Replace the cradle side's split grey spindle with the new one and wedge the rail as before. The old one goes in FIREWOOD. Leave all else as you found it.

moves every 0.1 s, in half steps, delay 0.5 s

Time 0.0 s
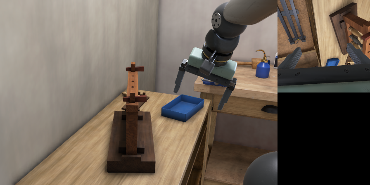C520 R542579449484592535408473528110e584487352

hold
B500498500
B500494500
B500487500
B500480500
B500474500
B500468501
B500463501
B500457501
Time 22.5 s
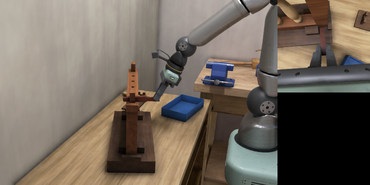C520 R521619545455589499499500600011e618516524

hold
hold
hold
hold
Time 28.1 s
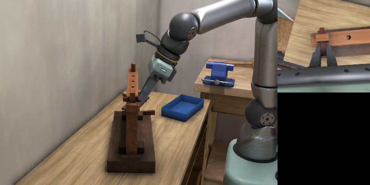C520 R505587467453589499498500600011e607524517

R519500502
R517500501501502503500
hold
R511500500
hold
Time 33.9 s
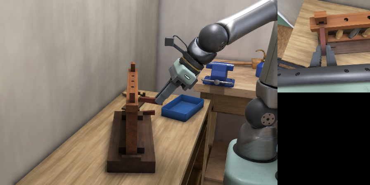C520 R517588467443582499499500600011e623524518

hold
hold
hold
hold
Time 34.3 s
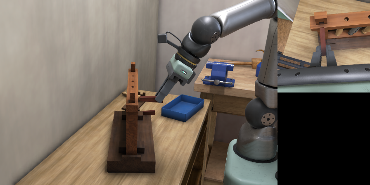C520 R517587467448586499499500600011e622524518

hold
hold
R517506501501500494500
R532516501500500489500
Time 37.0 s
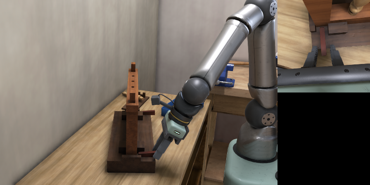C520 R518632466455589499499500600030e600525515

R491460546556490512500
R490458548556490512500
R488456547556490512500
R489456545556490512500
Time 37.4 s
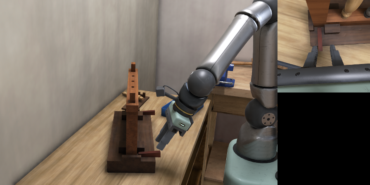C520 R520622471452587511495485599030e606525516

R490456543556490512500
R486456542554490511500
R482456540554490511500
R480456539556490512500
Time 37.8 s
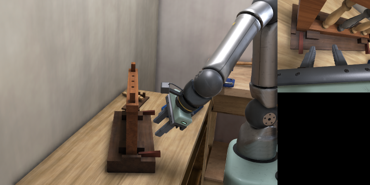C520 R518613481443571541491445583040e603525514

R478456536555490513500
R475458533553490513500
R473466525548492510500
R478472521540494509500
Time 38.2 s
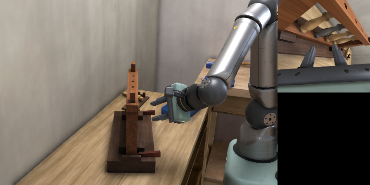C520 R515603490434545560491416553040e600526513

R489484510522496505500
hold
R500500500502500501500
hold
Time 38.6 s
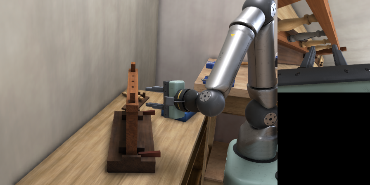C520 R510594498426512567497401514040e594527511

hold
R489500510
R476502520
R473502525
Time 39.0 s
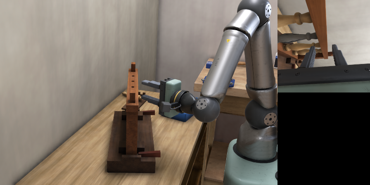C520 R507591500425500566500400500040e592528511

R475500522
R478500521
R481500518
R489500510
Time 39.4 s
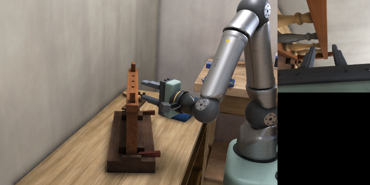C520 R506591501425500566500400500040e592528512

hold
hold
R500500500500500500460
hold
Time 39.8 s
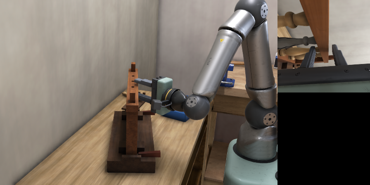C520 R500591506425500566500400500040e590528513

hold
hold
hold
hold
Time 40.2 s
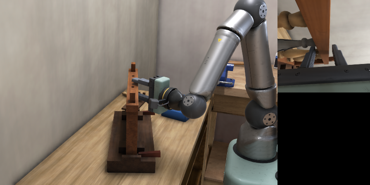C520 R499591507425500566500400500039e590528513

R509500500500500504500
R518496499500500511500
R515488500
R507482499
R504482500
hold
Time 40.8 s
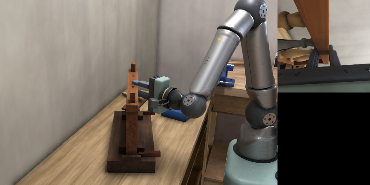C520 R500591507425500566501400500021e591528513

R503492499
hold
R503492499
R503478499
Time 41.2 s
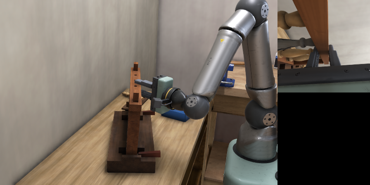C520 R502589507425497566504400499021e592527513

R504462500497500503500
R504452500
R504448500495500502500
R503452497
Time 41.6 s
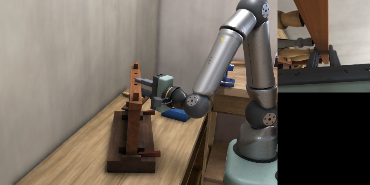C520 R502589507425496566504400499021e593527513

R504456495
R500466500
hold
hold
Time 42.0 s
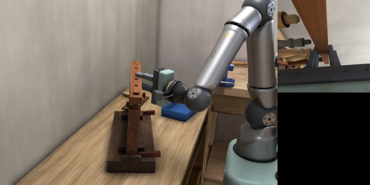C520 R502582508425497566504400499022e600526515

hold
hold
R522496501
R543502502501500498500
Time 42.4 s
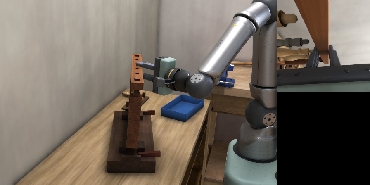C520 R503574507425499566504400502021e605525516

R553526499501500478500
R548556499501500459500
R543582502501500439500
R539598502497502427500
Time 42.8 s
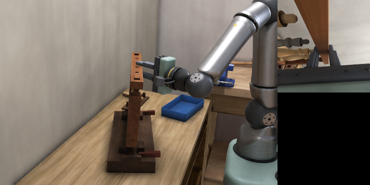C520 R504575507425498566504400502021e606525516

R537626501496502415500
R535630500495500412500
R494504499501500498500
hold
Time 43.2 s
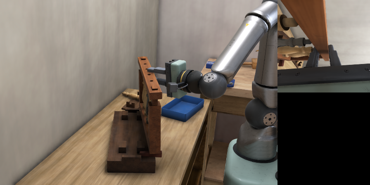C520 R515582507426514566480402498024e615524517

hold
hold
R500508500
R500504500496500498500
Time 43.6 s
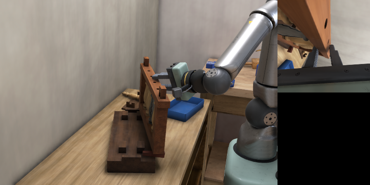C520 R517586507429522567467406497026e616524517

R500504500495500507500
R500504500495500515500
R500504500496500518500
R500504500498500519500
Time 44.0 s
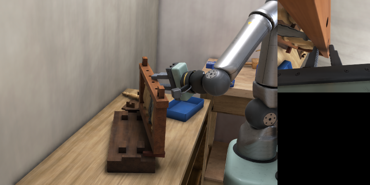C520 R517586507429522567467406496025e616524517

R500504500497500521500
R498504499497500521500
R498504499496500518500
R498504499495500515500
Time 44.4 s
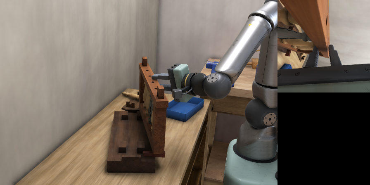C520 R517586507426515566478403497023e615524517

R500504500497500507500
hold
hold
R499500502496500498500
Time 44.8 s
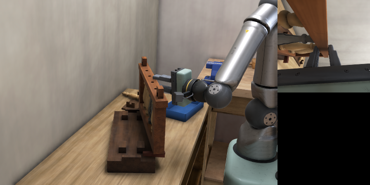C520 R517586507425503566494400498021e609524516

R498498504495500498500
R500494504
R500492504494500499500
R500490504494500499500
R501490503494498499500
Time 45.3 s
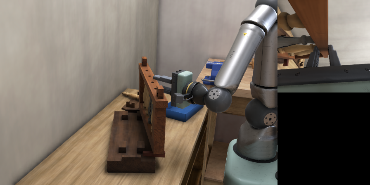C520 R517586507424500566498400498021e608524515

hold
hold
hold
hold
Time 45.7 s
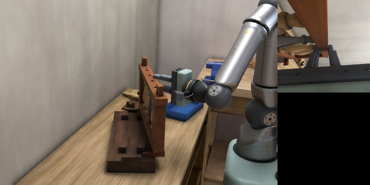C520 R517585508425504566496400501021e611524516

hold
R500496500498502504500
R498496499497502507500
R498494499498502510500
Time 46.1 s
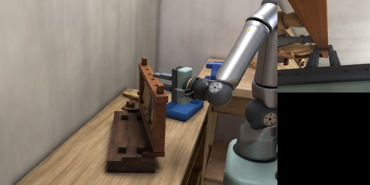C520 R517585508424504565496400501021e613524517

R498494499499502508500
R498496499497502507500
R500496500496504509500
R500496500497502507500
R498496499497502507500
